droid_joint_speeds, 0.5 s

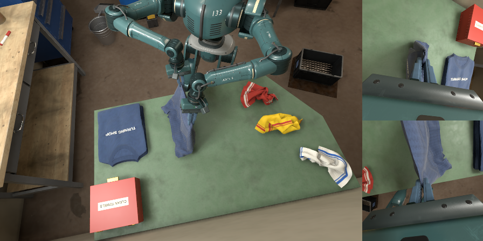R joints 108 24 -100 111 -83 74 54, 405 -15 1047, 14 13 -98, 54 -84 -3, 6. L joints 105 28 -105 92 76 -70 -79, 585 106 1046, 48 1 -88, 48 -84 25, 7. Torso joints 425. Base. Camera 876 244 1843, -33 -21 -92, -38 92 -8

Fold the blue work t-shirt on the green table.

[-0.19, -0.30, -0.08, -0.07, -0.12, -0.11, 0.22, 0.94, -0.12, 0.20, -0.09, 0.16, -0.01, -0.02, -0.06, 0.94, 0.000, 0.000, 0.000, 0.000]
